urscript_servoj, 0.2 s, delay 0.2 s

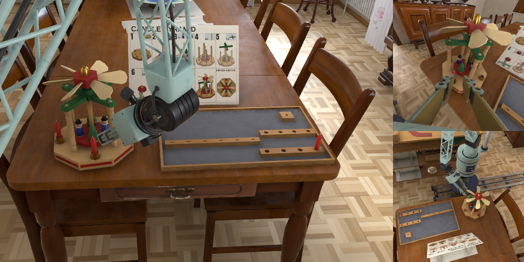R joints 50 34 138 85 50 10, 561 -229 896, 60 48 -64, 62 -78 0, 30. Torso joints 34. Base. Camera -358 -345 1544, 82 -11 -57, -11 -99 4
servoj([0.8726, 0.6003, 2.4101, 1.4871, 0.8806, 0.1703])
rq_move(212)
set_torso([0.034])
set_base([0.000, 0.000, 0.0000])

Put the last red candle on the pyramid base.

servoj([1.0115, 0.6348, 2.2053, 1.2352, 0.9451, 0.3813])
set_base([0.000, 0.000, 0.0001])
